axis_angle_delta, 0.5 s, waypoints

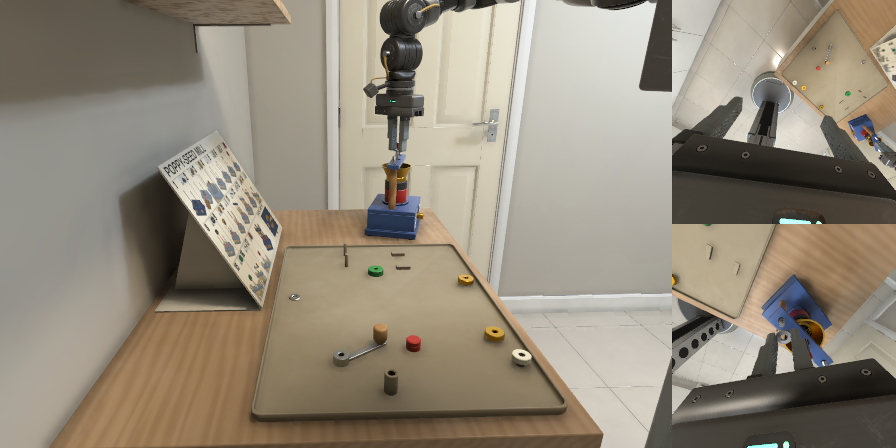R 201 -660 1090, 0 0 -100, 24 -97 0, 20. L 454 -49 1432, 0 0 -100, 0 -100 0, 110. Base. Camera 876 193 1275, -48 -81 -34, -86 51 -1

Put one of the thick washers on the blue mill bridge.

right position: 1.1 0.3 -0.5; gripper: 0.9
left position: 0.1 0.0 0.0
base: 0.0 0.0 0.0
